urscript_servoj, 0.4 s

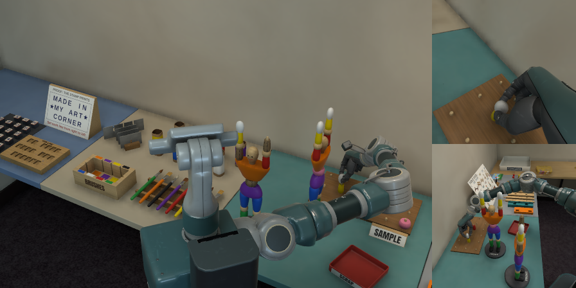R joints -36 95 14 62 136 -42 -22, 480 -631 76, 9 30 -95, 95 -31 -1, 5, tips 15 33 124, 15 62 125, 7 45 63, -10 42 56, -22 41 51. Torso joints 574. Base. Camera -730 219 1187, 78 -26 -57, -32 -95 -1
servoj([-0.6342, 1.6585, 0.2505, 1.0785, 2.3745, -0.7253, -0.3869])
rq_move(242)
set_thumb([0.015, 0.033, 0.124])
set_index([0.015, 0.062, 0.125])
set_middle([0.007, 0.045, 0.063])
set_ring([-0.010, 0.042, 0.056])
set_little([-0.022, 0.041, 0.051])
set_torso([0.574])
set_base([0.000, 0.000, 0.0000])

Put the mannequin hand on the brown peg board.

servoj([-0.6939, 1.6714, 0.2670, 1.0666, 2.4334, -0.7064, -0.4257])
rq_move(255)
set_thumb([0.016, 0.038, 0.123])
set_index([0.016, 0.056, 0.124])
set_little([-0.021, 0.041, 0.052])
set_base([0.000, 0.000, -0.0001])
